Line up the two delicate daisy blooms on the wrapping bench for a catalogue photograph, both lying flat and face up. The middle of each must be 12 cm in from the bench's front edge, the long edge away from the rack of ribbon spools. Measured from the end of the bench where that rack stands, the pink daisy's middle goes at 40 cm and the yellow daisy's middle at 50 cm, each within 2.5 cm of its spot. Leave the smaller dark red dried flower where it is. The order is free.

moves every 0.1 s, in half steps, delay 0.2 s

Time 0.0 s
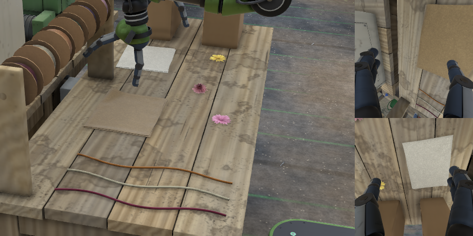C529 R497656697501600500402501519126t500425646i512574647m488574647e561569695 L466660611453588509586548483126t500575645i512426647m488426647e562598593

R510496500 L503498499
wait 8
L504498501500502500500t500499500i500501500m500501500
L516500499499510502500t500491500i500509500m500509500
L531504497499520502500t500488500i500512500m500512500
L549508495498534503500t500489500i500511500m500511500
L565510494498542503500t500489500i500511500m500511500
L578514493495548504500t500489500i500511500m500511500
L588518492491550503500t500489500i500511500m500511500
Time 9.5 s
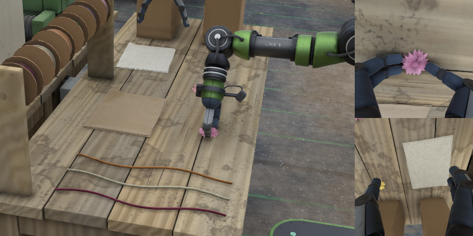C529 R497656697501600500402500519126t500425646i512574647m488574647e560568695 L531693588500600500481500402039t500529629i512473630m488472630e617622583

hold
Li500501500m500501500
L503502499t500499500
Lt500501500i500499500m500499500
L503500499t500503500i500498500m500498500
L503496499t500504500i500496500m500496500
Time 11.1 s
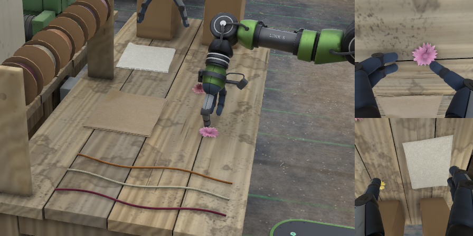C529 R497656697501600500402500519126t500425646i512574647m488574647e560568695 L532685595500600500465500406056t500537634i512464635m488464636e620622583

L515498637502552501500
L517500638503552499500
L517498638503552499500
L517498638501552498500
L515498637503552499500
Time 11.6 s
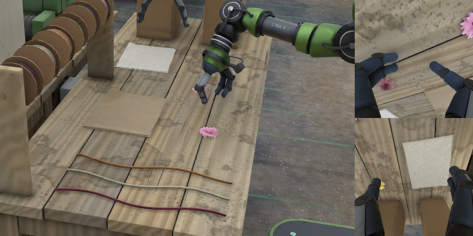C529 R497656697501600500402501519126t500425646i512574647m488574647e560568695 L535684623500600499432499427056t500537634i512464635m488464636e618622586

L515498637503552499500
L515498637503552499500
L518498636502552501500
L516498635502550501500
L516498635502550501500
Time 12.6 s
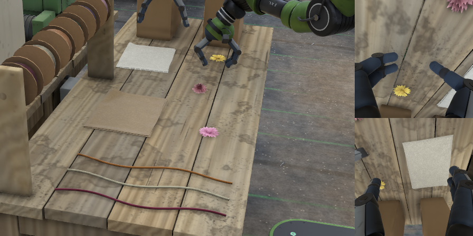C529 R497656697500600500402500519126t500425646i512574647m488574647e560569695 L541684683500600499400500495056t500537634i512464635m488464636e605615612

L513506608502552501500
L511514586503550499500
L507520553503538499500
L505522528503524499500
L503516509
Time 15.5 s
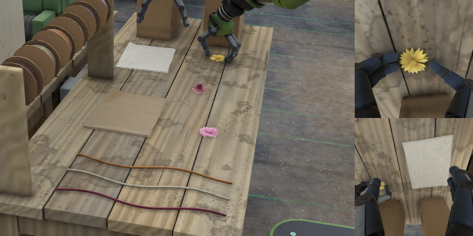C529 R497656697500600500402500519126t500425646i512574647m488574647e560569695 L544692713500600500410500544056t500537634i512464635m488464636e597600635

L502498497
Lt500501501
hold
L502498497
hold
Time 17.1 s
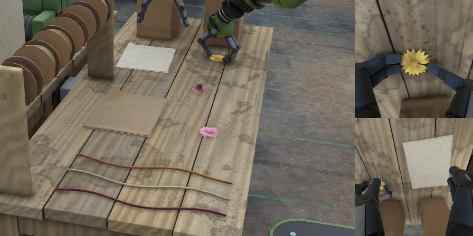C529 R497656697500600500402500519126t500425646i512574647m488574647e560568695 L544693713500600500410500544043t500531630i512471631m488471631e596599636

L502486497
L501478498
L502474497
L502478497
hold
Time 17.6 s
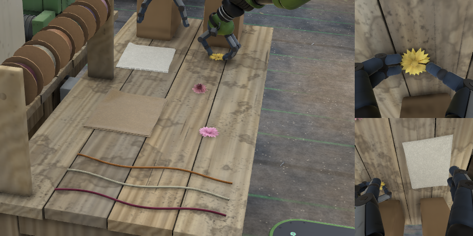C529 R497656697500600500402501519126t500425646i512574647m488574647e560568695 L544691713500600500410500544041t500529629i512471630m488472630e597601634

hold
hold
L500486486500496500500
L499476473500492500500
L497472447500488500500
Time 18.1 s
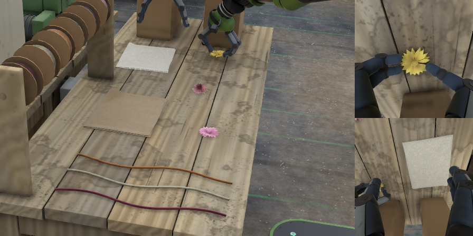C529 R497656697500600500402501519126t500425646i512574647m488574647e560569695 L544689713500600500410500544040t500529629i512472630m488472630e598602633

L496474424500486500500
L494484399500484500500
L492492381500482500500
L491498368500482500500
L491498365500482500500
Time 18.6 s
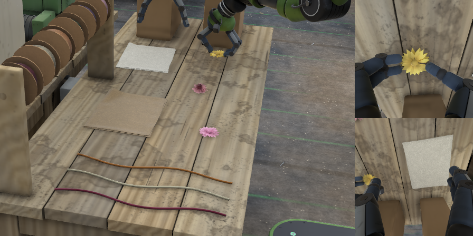C529 R497656697500600500402501519126t500425646i512574647m488574647e560569695 L543684699500600500406500535039t500529629i512472630m488472630e602610621

L491498365500482500500
L493500366499482502500
L493500366499484502500t500498500i500503500m500502500
L493500366497484501500
L491498368498482499500
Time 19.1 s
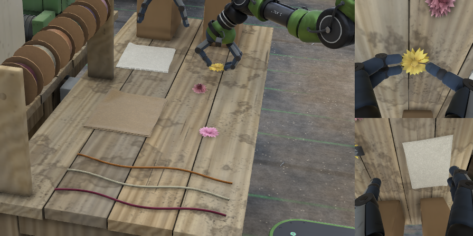C529 R497656697501600500402501519126t500425646i512574647m488574647e560568695 L541684670500600501403500523039t500529629i512472630m488472630e611619600

L491500368500482500500m500502499
L491500368500482500500t500497499
L493500366499482502500
L493498366497482501500
L493502369497482501500
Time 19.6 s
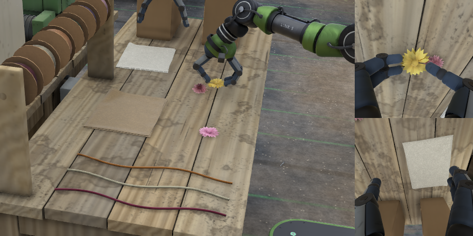C529 R497656697501600500402501519126t500425646i512574647m488574647e560568695 L539684642500600501400500510039t500529629i512473631m488473630e621622584

L492510381499484502500
L494524399500484500500
L497536430500486500500
L498544457498490499500
L501536481497494501500
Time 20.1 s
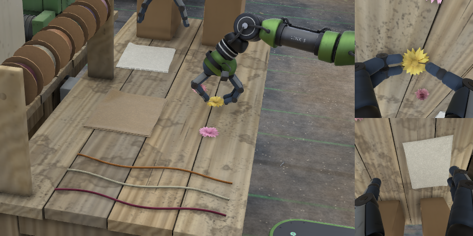C529 R497656697500600500402500519126t500425646i512574647m488574647e560568695 L537686616500600501400500497038t500528629i512473631m488473630e631622577

L501524491
L501512498
hold
hold
hold
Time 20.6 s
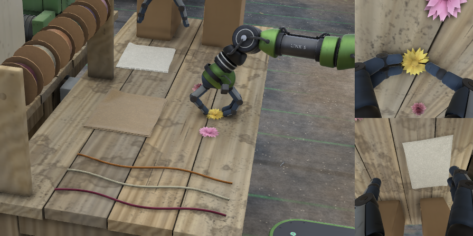C529 R497656697500600500402500519126t500425646i512574647m488574647e560568695 L537693612500600500400500493038t500528629i512473631m488473630e632622578

hold
hold
L503500502
hold
hold
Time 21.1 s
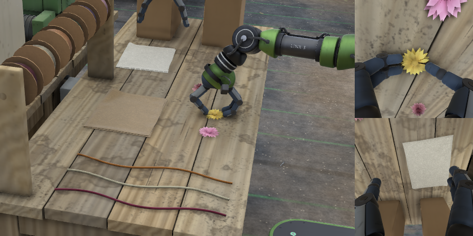C529 R497656697500600500402500519126t500425646i512574647m488574647e560568695 L537693612500600500400500493038t500528629i512473631m488473630e632622578

hold
L502502501t500499500i500502499
Li500501500m500501500
Lt500501500i500499500m500499500
L503500499t500502500i500497500m500498500
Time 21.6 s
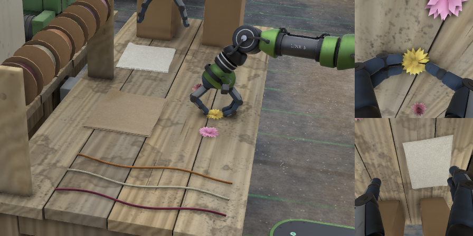C529 R497656697500600500402500519126t500425646i512574647m488574647e560568695 L537693613500600500400500493038t500528629i512473631m488473630e632622578

L503496499t500504500i500496500m500496500
L503492499t500505502i500495501m500495502
L501484498t500514514i500488512m500488513
L500474500t500515516i500484516m500483516
L498460499i500487512
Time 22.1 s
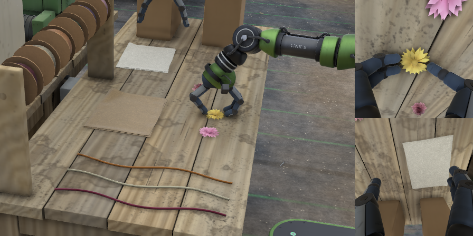C529 R497656697501600500402500519126t500425646i512574647m488574647e560568695 L537693613500600500400500493045t500531629i512469631m488470631e632622578

L498448496t500508505i500493505m500492505
L495426489500498500500
L493410478
L491400460
L490398444m500501500
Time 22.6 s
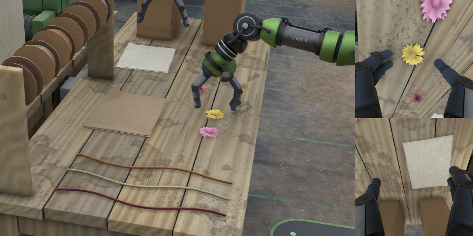C529 R497656697501600500402500519126t500425646i512574647m488574647e560568695 L536682612500600500400500493080t500549645i512452646m488451646e633622577

L493410437
L493426437500502500500
L497448444
L498464457
L500480476
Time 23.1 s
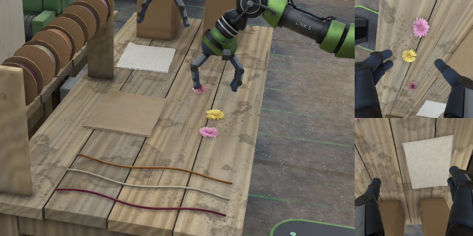C529 R497656697500600500402500519126t500425646i512574647m488574647e560568695 L534663600500600500400500493080t500549645i512452646m488452647e634622578

L501490488
hold
hold
hold
hold
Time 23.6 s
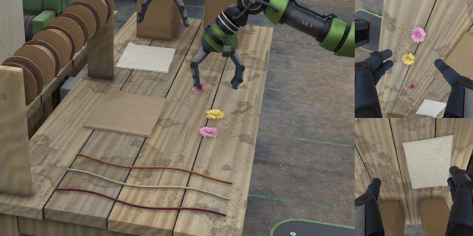C529 R497656697500600500402500519126t500425646i512574647m488574647e560568695 L534660595500600500400500493080t500549645i512452646m488452647e634622579

hold
hold
hold
hold
hold
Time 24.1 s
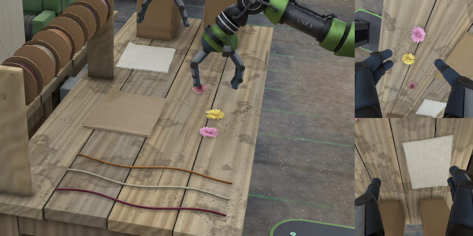C529 R497656697500600500402500519126t500425646i512574647m488574647e560568695 L534660595500600500400500493080t500549645i512452646m488452647e634622579

done
